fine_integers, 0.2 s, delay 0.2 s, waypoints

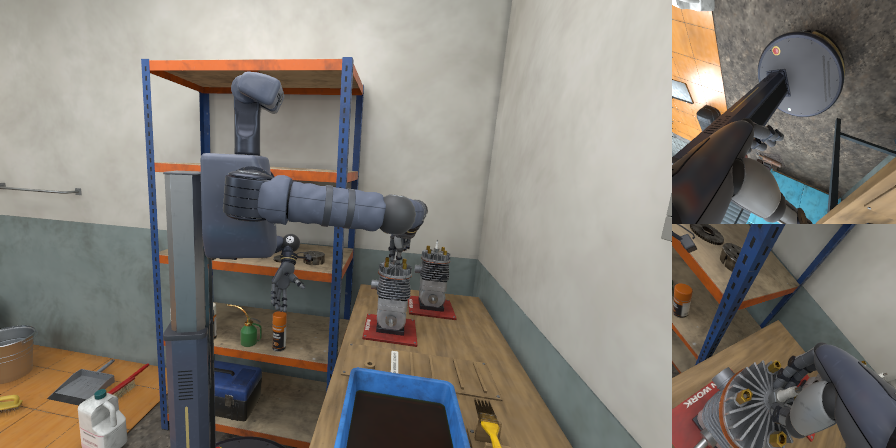R 562 97 276, 1 2 -100, 5 100 2, 15, tips 14 31 124, 24 62 125, 6 62 125, -10 40 59, -21 40 53. L 199 149 119, 26 -88 -40, 57 -20 80, 96, tips 15 12 123, 21 -106 124, 4 -106 125, -13 -107 122, -28 -104 102. Base. Camera 116 -969 602, 20 96 -18, 98 -19 5
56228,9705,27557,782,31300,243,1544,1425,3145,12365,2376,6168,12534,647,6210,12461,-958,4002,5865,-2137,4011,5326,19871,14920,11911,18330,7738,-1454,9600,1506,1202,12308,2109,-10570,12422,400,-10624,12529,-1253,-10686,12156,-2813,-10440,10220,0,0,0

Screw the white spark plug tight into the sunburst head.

56292,9746,27584,9213,29987,318,0,1725,4276,12066,2251,5380,12322,635,5617,12264,-1054,4175,5665,-2156,4182,5106,19855,14993,11990,18338,7687,-1424,9600,1506,1202,12308,2109,-10570,12422,400,-10624,12529,-1253,-10686,12156,-2813,-10440,10220,-1,-2,-2
